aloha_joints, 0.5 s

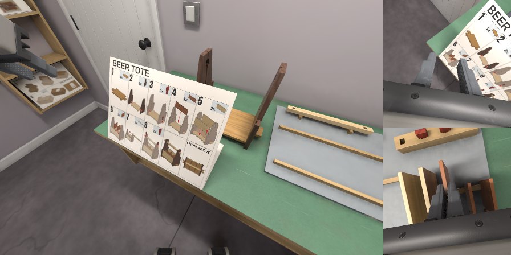R joints 116 114 -107 68 -93 66 -19, 238 -765 114, 42 -22 -88, -46 -89 0, 5. L joints 119 80 -85 134 -98 93 62, 391 312 317, 61 11 -78, 18 -98 0, 36. Torso joints 466. Base. Head 0 49. Camera 118 0 457, 66 0 -75, 0 -100 0
[2.069, 1.393, -1.480, 2.342, -1.704, 1.631, 1.088, 0.33, 2.023, 1.983, -1.868, 1.179, -1.628, 1.148, -0.329, 0.05, 0.466, 0.000, 0.000, 0.000, 0.000, 0.851]

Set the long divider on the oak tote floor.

[2.069, 1.393, -1.480, 2.341, -1.704, 1.631, 1.087, 0.33, 1.984, 1.966, -1.578, 1.269, -1.698, 1.410, -0.302, 0.00, 0.466, 0.000, 0.000, 0.000, 0.000, 0.851]
